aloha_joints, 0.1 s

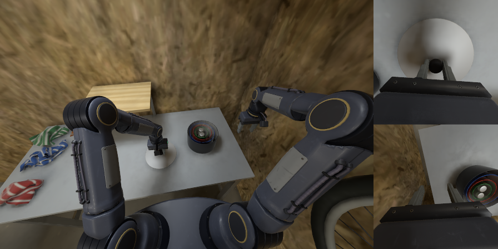R joints -3 19 -20 93 -14 64 -11, 449 -360 212, 0 -1 -100, 0 100 -1, 59. L joints -15 49 -8 103 -25 35 31, 459 123 26, -1 0 -100, 0 100 0, 33. Torso joints 521. Base. Head -5 48. Camera 52 -8 733, 66 -6 -75, -9 -100 0
[-0.265, 0.847, -0.134, 1.792, -0.429, 0.618, 0.537, 0.30, -0.044, 0.335, -0.355, 1.624, -0.253, 1.109, -0.187, 0.54, 0.521, 0.000, 0.000, 0.000, -0.088, 0.839]

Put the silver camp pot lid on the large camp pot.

[-0.269, 0.840, -0.133, 1.793, -0.427, 0.626, 0.537, 0.00, -0.044, 0.335, -0.355, 1.624, -0.253, 1.109, -0.187, 0.54, 0.521, 0.000, 0.000, 0.000, -0.088, 0.839]
